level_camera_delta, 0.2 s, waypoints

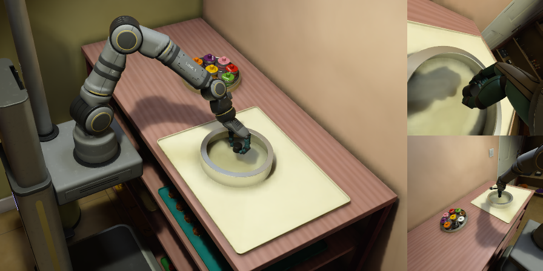R 166 1075 1125, 0 100 0, 81 0 -59, 26, tips 13 16 104, 18 55 106, 3 55 106. Base. Camera 1141, 3 67 74, 100 -5 0

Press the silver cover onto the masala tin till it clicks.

R500500501500500500482t502521495i498486495m500495497 B500500500
